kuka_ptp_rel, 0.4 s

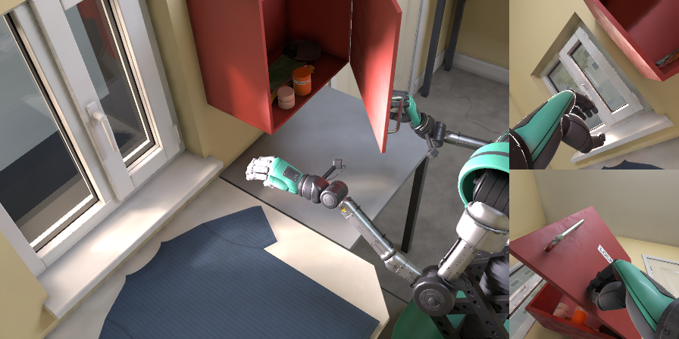R joints -5 9 -20 109 -9 35 19, 461 -20 1106, 83 55 9, -8 -4 100, 0, tips 15 43 124, 21 52 126, 4 51 125, -12 51 122, -28 53 109. L joints 5 26 10 117 3 -37 23, 574 381 1099, 75 16 -64, -62 -13 -77, 40, tips 15 -20 124, 21 -74 125, 4 -74 125, -12 -74 121, -27 -77 109. Torso joints 333. Base. Camera -113 1062 2169, 49 -47 -73, -76 -64 -9

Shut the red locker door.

R: PTP_REL {A1 6.33, A2 -7.18, A3 -2.35, A4 -8.59, A5 -0.62, A6 -0.28, A7 -5.00}
L: PTP_REL {A1 -0.01, A2 -0.06, A3 -0.04, A4 -0.02, A5 -0.08, A6 0.03, A7 -0.01}
L: GRIP(39.8)
